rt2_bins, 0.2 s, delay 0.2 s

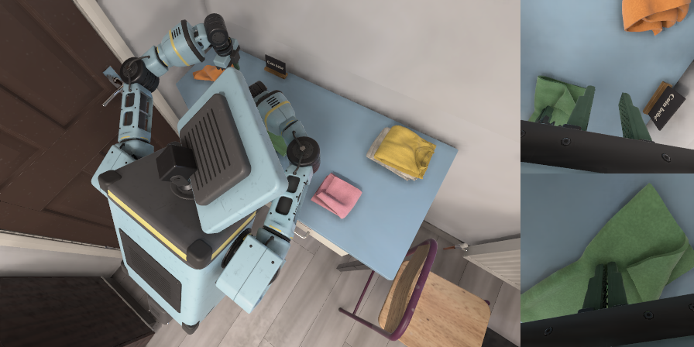R 535 96 841, 0 0 -100, 52 85 0, 4. L 618 272 995, 15 0 -99, 98 16 15, 34. Base. Camera 99 -324 1746, 26 30 -92, 58 -81 -10

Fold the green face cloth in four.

0 124 126 142 129 127 149 209 128 128 128 128 128 128 177 128 128 128
